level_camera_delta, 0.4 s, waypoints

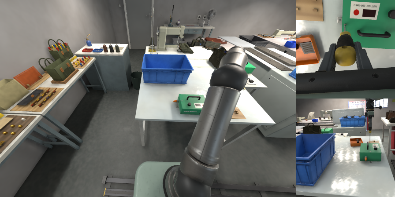R 485 447 561, 0 100 -1, -99 0 -11, 31. Base. Camera 702, 0 72 69, 100 0 0

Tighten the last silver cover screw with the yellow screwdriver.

R499498499500391501491 B500500500
